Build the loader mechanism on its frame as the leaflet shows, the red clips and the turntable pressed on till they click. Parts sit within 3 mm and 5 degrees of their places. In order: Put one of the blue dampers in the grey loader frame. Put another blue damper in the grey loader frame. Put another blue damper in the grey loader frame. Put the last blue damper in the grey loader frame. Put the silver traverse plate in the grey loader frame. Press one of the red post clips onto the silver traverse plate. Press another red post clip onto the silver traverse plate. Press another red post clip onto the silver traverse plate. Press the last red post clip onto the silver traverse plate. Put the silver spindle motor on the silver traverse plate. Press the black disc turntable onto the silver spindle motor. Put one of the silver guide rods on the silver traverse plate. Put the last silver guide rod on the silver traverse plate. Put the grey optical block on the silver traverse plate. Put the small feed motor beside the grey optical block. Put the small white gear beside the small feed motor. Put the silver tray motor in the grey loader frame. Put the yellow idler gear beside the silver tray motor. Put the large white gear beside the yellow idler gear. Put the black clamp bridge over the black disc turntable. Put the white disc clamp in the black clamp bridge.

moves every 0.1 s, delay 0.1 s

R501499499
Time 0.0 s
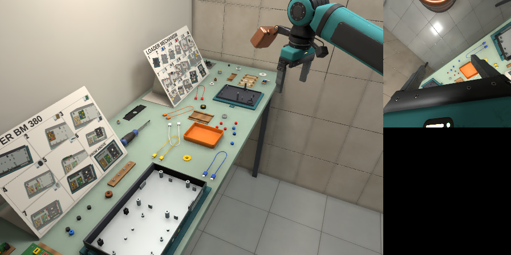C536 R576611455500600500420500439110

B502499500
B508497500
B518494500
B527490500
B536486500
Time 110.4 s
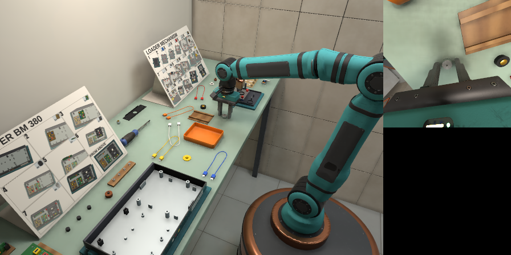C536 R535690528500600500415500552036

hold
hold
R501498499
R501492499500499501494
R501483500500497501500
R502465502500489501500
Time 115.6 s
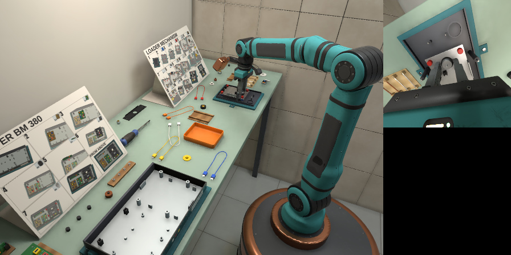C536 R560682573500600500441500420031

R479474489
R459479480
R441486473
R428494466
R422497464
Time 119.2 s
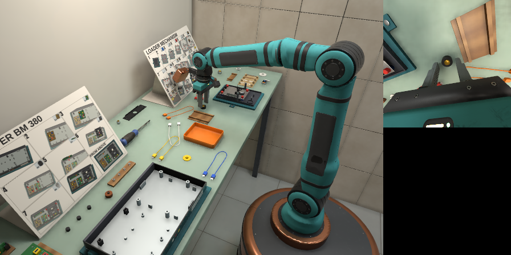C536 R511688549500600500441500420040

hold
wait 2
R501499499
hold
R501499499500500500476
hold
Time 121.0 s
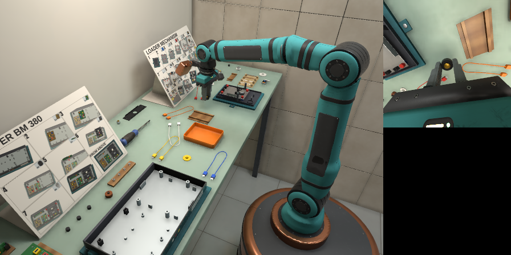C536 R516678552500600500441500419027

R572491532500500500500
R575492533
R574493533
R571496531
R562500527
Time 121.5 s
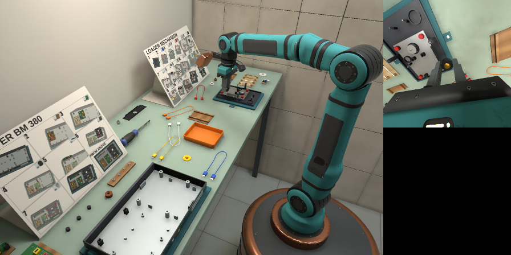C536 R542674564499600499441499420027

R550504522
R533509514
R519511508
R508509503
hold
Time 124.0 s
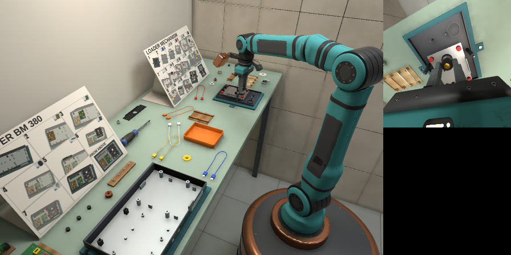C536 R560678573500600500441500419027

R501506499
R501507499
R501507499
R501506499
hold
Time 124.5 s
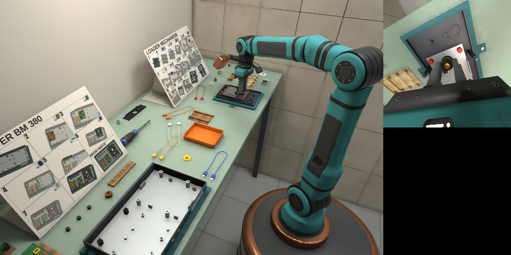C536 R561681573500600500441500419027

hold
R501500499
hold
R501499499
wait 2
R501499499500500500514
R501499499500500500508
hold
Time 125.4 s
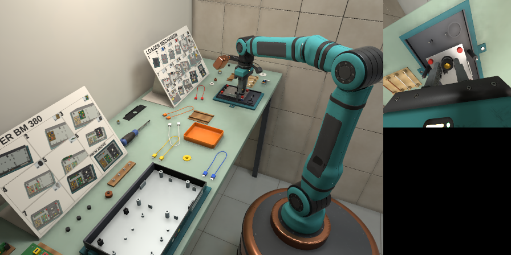C536 R561681573500600500441500420039

hold
R500497499
R500491499
R501482501500499500500
R503472506500498500500
R506468516500497500500
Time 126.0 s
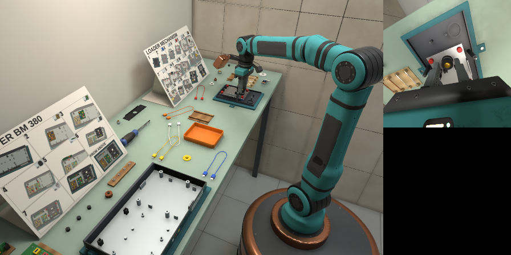C536 R561679573500600500441500419035

R511474531500495500500
R515484546500494500500
R520493560500492500500
R522498566500491499500
R522500564501491499500
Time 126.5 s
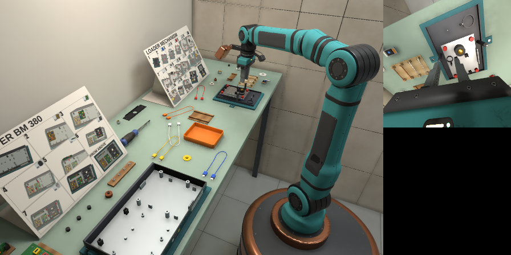C536 R564671585500600499446499416035

R519506555501492499500
R514516540501494500500
R508524526
R504526514500498500500
R502520505
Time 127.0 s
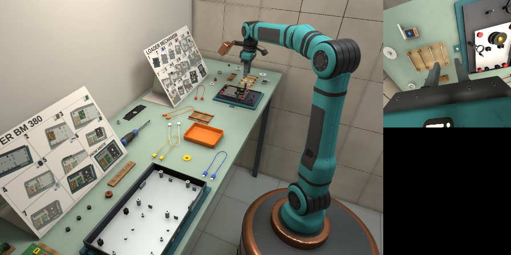C536 R571675605500600500455500411035

R501512501
hold
hold
hold
hold
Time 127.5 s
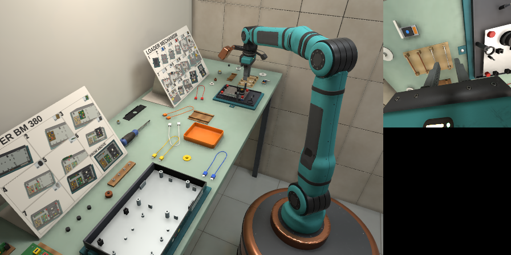C536 R571680607500600499455500411035

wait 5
R500509499500499500480
R500519499
R500522499
R500519499
R500512498
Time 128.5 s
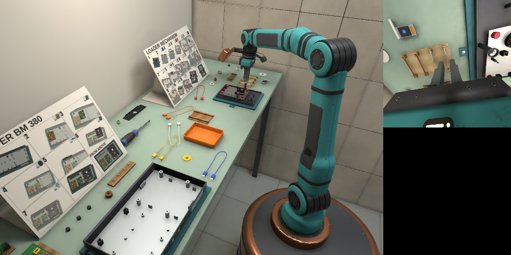C536 R571685607500600499456499410015

R500509498
R500506499
R500504499
hold
hold
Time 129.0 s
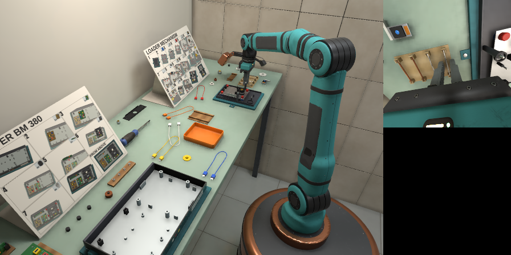C536 R571689607500600499456499410015

hold
hold
R500499499501500500485
hold
hold
hold
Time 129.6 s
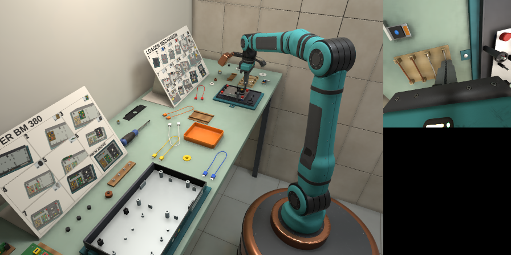C536 R571689607500600500456500410002

R499495499
R499487499
R495477498
R488468497
R474469495
R457476493
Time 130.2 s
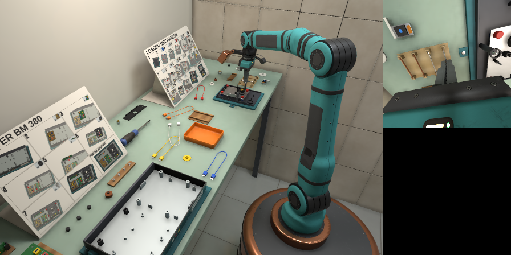C536 R570684607500600500456500410002

R448485488
R448490483
R458492471
R472493455
R484495446
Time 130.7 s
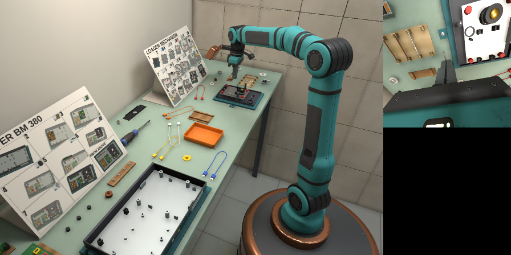C536 R553678602501600500456500410002

R491500444
R495504455
R498510471
R499510485
R500508494
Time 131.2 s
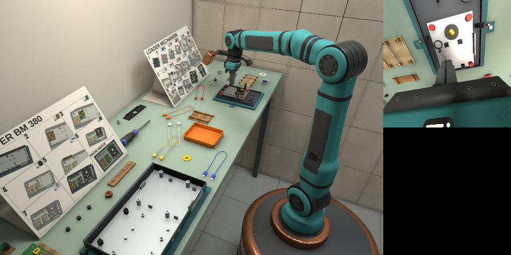C536 R549678584500600501456501410002

R500503498
hold
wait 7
R501499499500501500500
R501500499499501500500
R501501499
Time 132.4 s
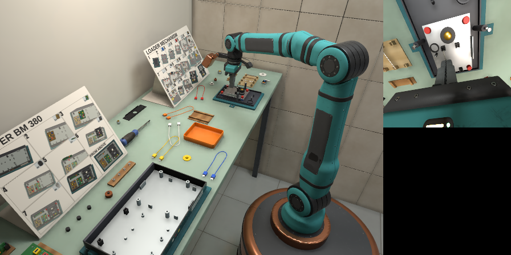C536 R549680583500600500456500410002

R501503499
R501504500499501500500
R500504499
R500505499
R500505499
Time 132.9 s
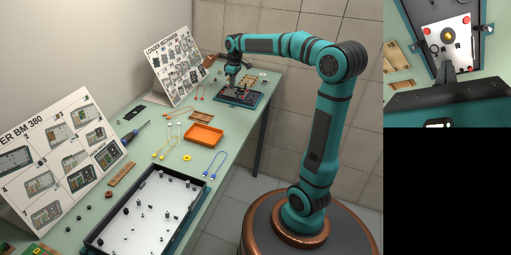C536 R549682583500600499455499411002

R500504499
hold
hold
hold
hold
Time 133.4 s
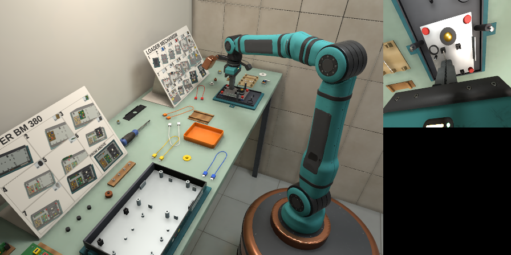C536 R549684583500600499455499411002

R501499499500500500514
R501499499500500500513
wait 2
R500499499
R500494499
R501486500
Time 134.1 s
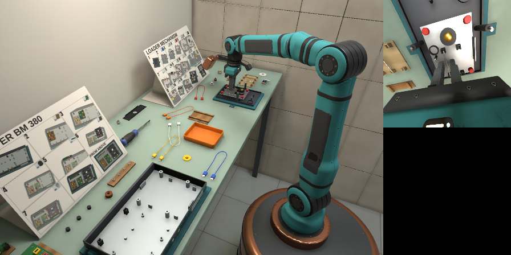C536 R549684583500600498455499411015

R506477506
R513471514
R526474529501499500500
R539483545
R550491558
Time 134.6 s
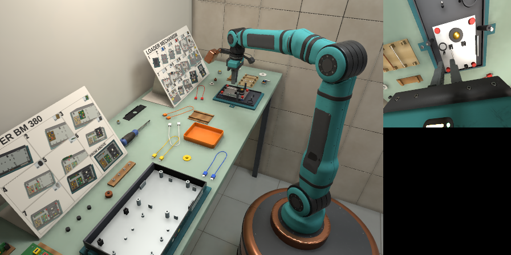C536 R553676588500600499455499411015

R555497565
R553501561501500500500
R546506553
R533512537
R520516522
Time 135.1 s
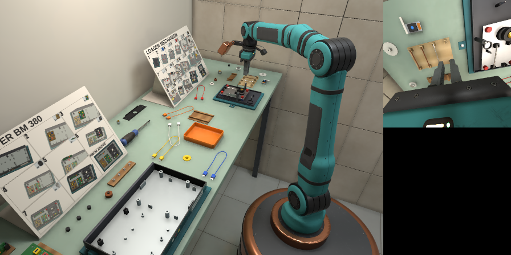C536 R572675611499600499455499410015

R509515510
R503510503
hold
hold
hold
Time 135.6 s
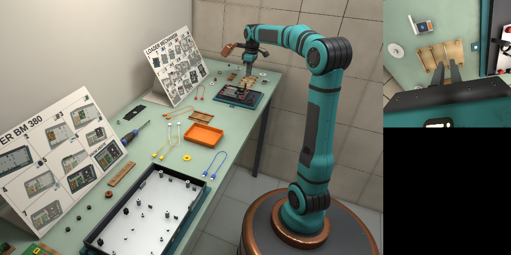C536 R575680615500600500455500410015

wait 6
R500505498
R500511498500499500500
R500518497
R500521498
R500519498
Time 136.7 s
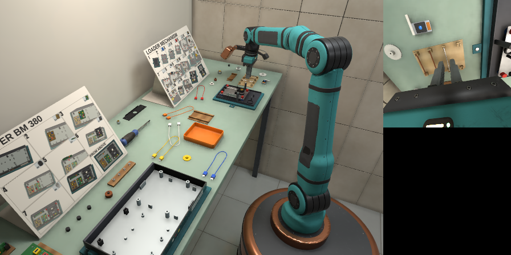C536 R575684615500600500456500410015

R500515498
R500509499
hold
hold
hold
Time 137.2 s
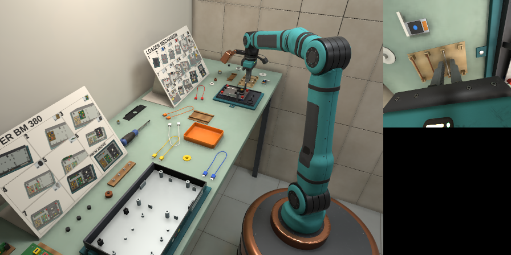C536 R575689615500600500456500410015

hold
R500499498500500500485
hold
hold
hold
R499495498
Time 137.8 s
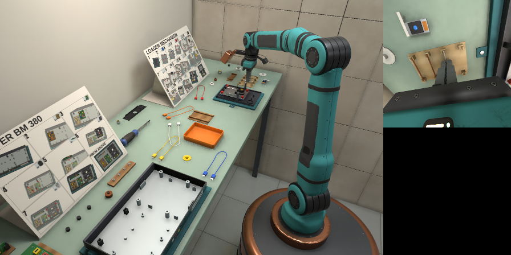C536 R575689615500600500456500410002

R499488498
R498474497
R496457495
R492450489
R485454479
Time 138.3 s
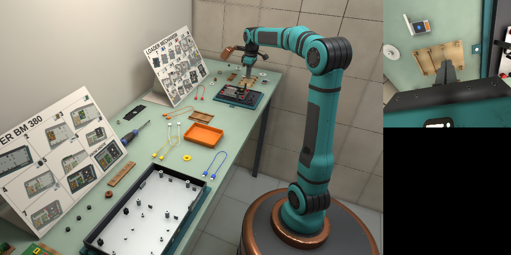C536 R575682614500600500456500410002

R475466467
R464480454
R457490443
R451496436500500500500
R450499434
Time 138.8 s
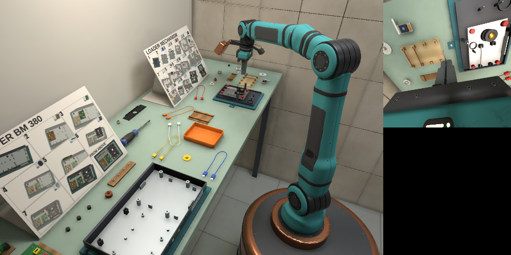C536 R564671600500600500456500410002

R451501436
R458507445
R468517457
R479524471
R489525484
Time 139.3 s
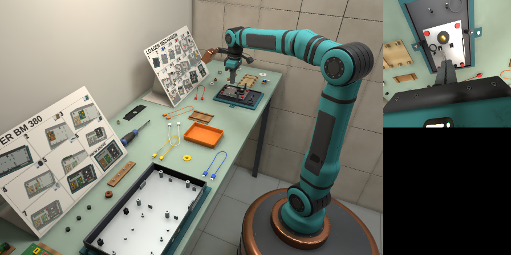C536 R548674578501600500456501410002

R495519492
R499512497
hold
R500501499
hold
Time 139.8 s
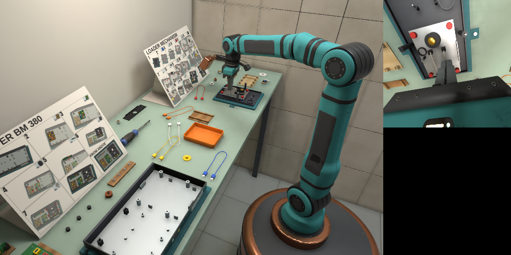C536 R546680575500600500456500410002

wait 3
R500499499500501500500
hold
hold
R501499500
R501500500
R501501500
R501502500
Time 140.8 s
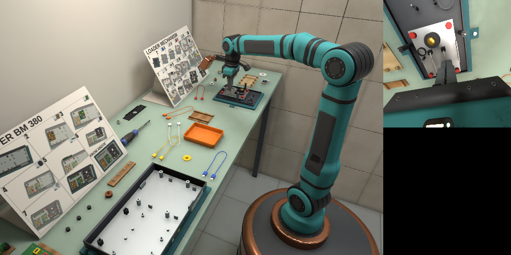C536 R545680575500600500455500411002

R501503499
R501504499
R501505499
R501506499
hold
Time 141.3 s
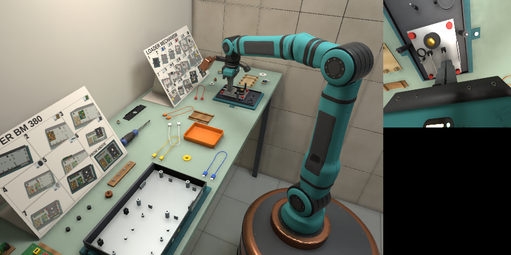C536 R546682575500600500455500411002

R500503499
hold
hold
hold
R500499500500501500515
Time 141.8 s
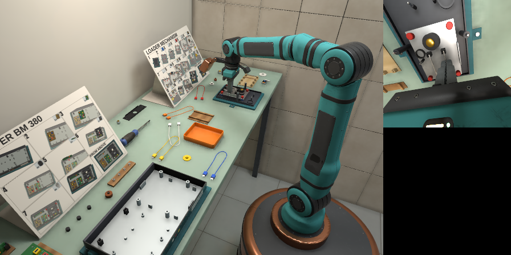C536 R546684575500600500455500411002

R500499500500501500511
hold
R501499499
R501495499
R501487499
R504475502
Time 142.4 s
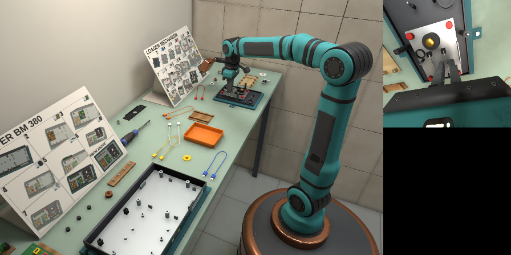C536 R546684575500600500455500411013

R511464507
R524462516
R541470528500501500500
R556482538500502500500
R568492546
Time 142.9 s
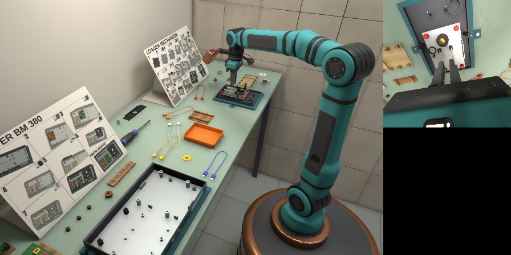C536 R551672579500600500455500411013

R573496550500502500500
R576498551501502500500
R577499552501502499500
R576500551501502499500
R569505546
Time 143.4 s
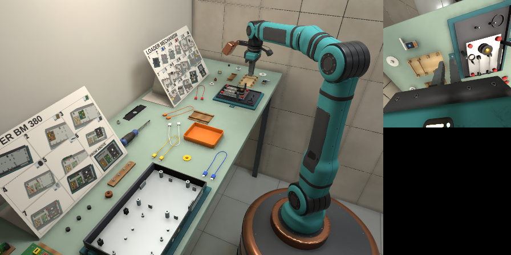C536 R577671599499600499452499412013

R557516538500502499500
R540524526
R523527515
R511522506
R504514501
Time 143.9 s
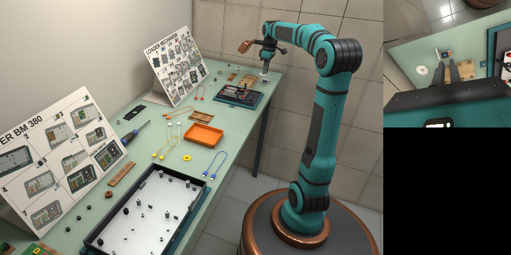C536 R597676613499600499450499413013

hold
hold
hold
hold
hold
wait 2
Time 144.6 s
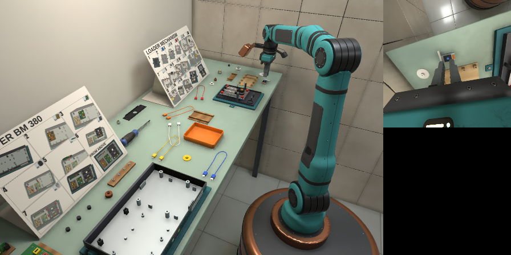C536 R599680614500600500450500413013

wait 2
R499508498500499500540
R499517498500499500540
R499522498500499500534
R500520499
R500515499
R500512499
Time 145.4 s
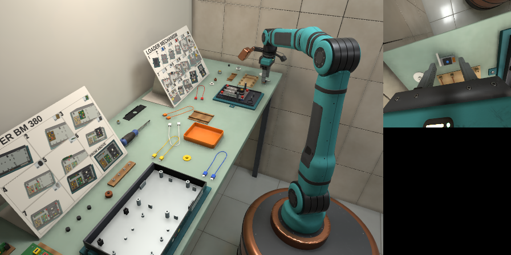C536 R598686614500600499451499413055

R500509499
R500506498
hold
hold
hold
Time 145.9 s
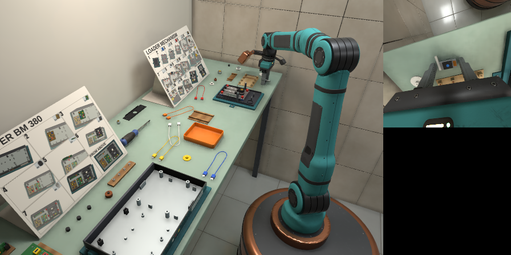C536 R598690614500600499451499413055

R499499499501500500476
hold
hold
R500498499
R500497499
R500491499
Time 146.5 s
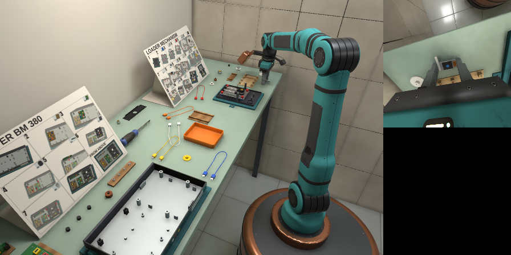C536 R598690614500600500451500413043

R500482499
R498465497
R494450495500499500500
R485446489
R476451483
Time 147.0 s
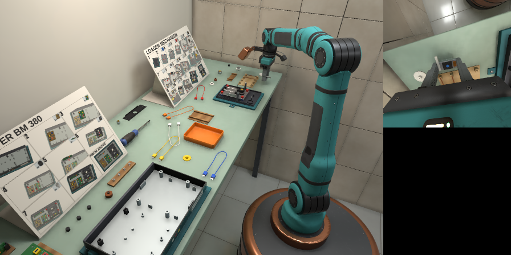C536 R598682613500600500451500413043

R462467474500499500500
R450481466
R439492460500498500500
R433497455
R430498453499498501500
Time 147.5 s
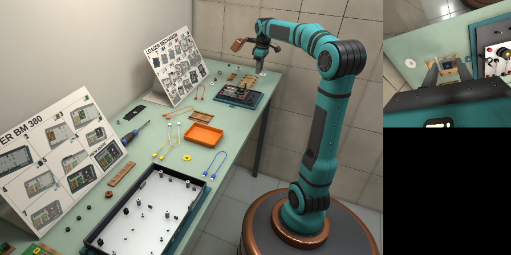C536 R584670604501600501452501412043

R429499452499498501500
R431500453
R435503456500498501500
R446512464
R460522473
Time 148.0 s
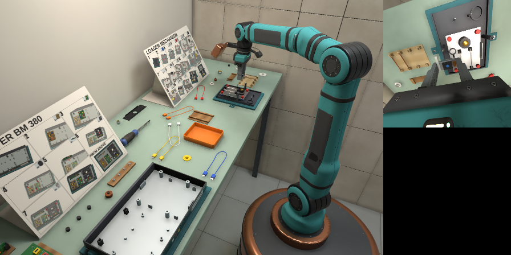C536 R558670586501600500455500411043

R476526483
R488523491
R496515496
hold
hold
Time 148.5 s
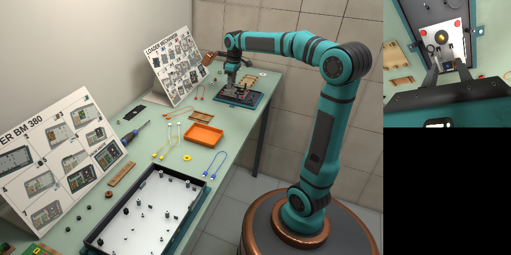C536 R548678579500600500455500411043

hold
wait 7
R501500499
R501501499499500499500
R501503499
R500504499
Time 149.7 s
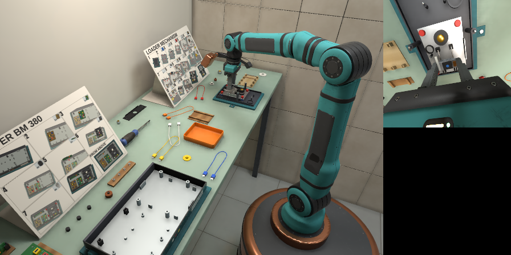C536 R548679579500600500455500411043

R500505499
R500505499
R500505499
R500505500
R500504500
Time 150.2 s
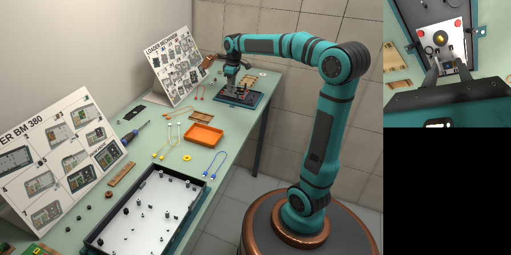C536 R547681579501600499455500411043

hold
R501500499
hold
hold
R501500499500500500514
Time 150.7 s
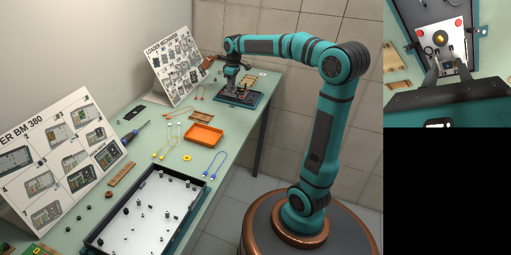C536 R547682579501600499455500411043

R501500499500500500507
hold
R500499499
R500495499
R499489499
